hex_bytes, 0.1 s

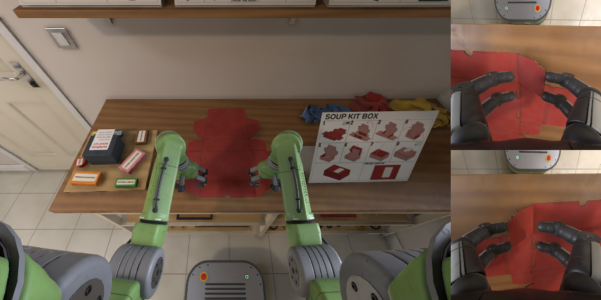R 148 700 333, -12 99 1, -99 -12 0, 42, tips 18 -34 130, 18 24 129, -18 24 129, -18 -32 130. L -128 700 332, 13 99 0, -99 13 -1, 44, tips 18 36 131, 18 -24 129, -18 -24 129, -18 34 130. Base. Head 0 55. Camera 752, 0 82 57, 100 0 0

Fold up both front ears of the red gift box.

7FD8877D37B5805802B258007F480280081080880080080080080080080277D7CE8557F77FCB17800800800800800800800800800800800800800800800800800
